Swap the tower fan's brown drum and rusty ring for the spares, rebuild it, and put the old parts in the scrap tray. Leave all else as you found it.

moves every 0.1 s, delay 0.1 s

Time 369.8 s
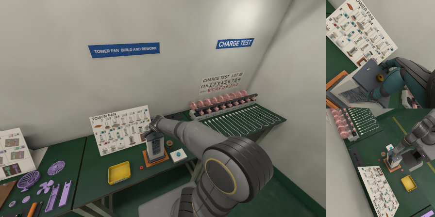C537 R483632363504600504466498594069t513501605i520581606m505582606e530551278

hold
hold
R501499500500501500500
Rt501521499
hold
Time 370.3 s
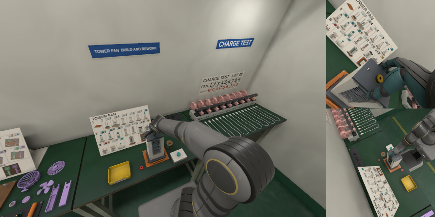C537 R483632363504600504466498594069t513501605i520582606m506583606e531551278

hold
R501502501499500501500
R501504501499500502500
R501506501
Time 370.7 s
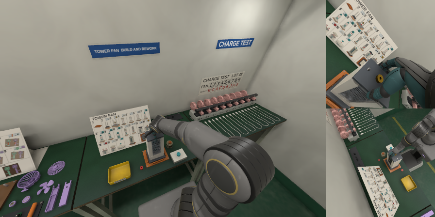C537 R483632363503600503466498594069t513501605i520582606m506583605e531551278

R501505500499500502500
R500504500
R501503500
hold
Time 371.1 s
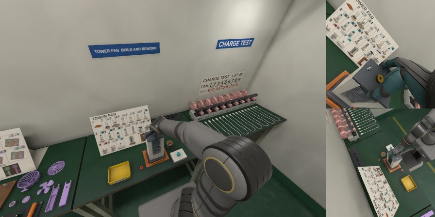C537 R483634363502600503466498594069t513501605i520582606m506583605e530551278

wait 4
R500500501t501510501i499492501m500497500
Rt500499500i500499500m500499500
Ri500501500m500501500
Rt500499500i500502500m500502500
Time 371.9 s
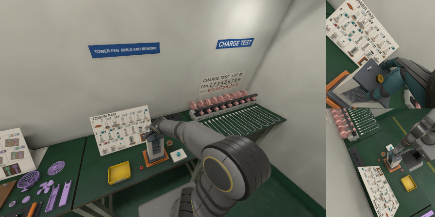C537 R483634363502600502466498594071t512499605i520583605m506583605e530551279

Rt500499500i500502500m500503500
Rt500498500i500502500m500503500
Rt500497500i500503500m500503500
Rt500495500i500501500m500501500
Rm500499500
Rt501497500
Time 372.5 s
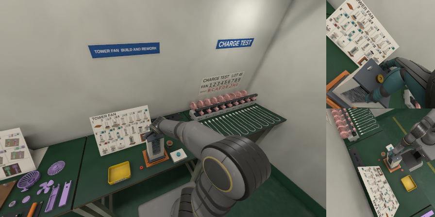C537 R483634363502600502466498594080t512495605i520587605m506588605e530551279

hold
hold
R501488501t500507500i500496500m500495500
R501478502t500511501i500491500m500489500
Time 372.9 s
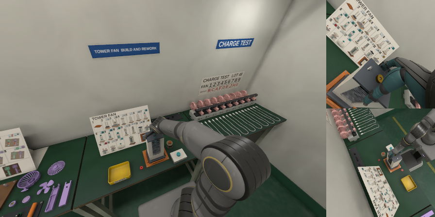C537 R483634363502600502466498594081t513492604i520586606m506586605e530551278

R502477505499498497500i500491500m500488500
R502484509499496492500t500508499m500488499
R503493514498493486500t500504499i500494499m500488500
R504497519497491483500t500507499i500491499m500488500
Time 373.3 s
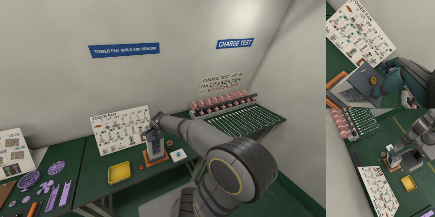C537 R484627365507600502463501593056t513505605i520575606m506572605e530551279

R506499521495488483500t500509499i500490499m500495500
R506498523493486484500t500510500i500493500m500495500
R506500523491484487500t500504500i500495500
R506503524490483489500t500503500i500496500
